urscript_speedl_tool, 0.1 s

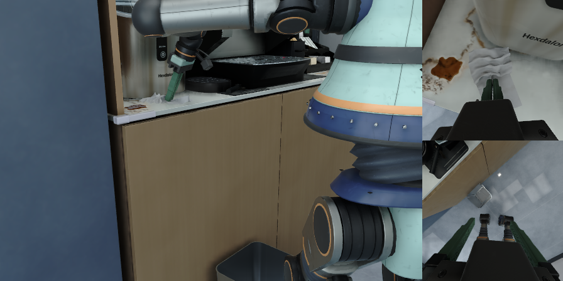R 328 16 1196, 0 100 0, 100 0 -1, 80. L -132 214 1208, -37 91 19, 43 -1 90, 2. Camera 1079, 0 28 96, 100 1 0

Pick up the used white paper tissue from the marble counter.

speedl(in_tool([0.000, 0.000, 0.000, 0.00, 0.00, 0.00]), a=5) # right
rq_move(0) # right
speedl(in_tool([0.090, -0.129, 0.035, 0.19, 0.01, -0.43]), a=5) # left
rq_move(238) # left
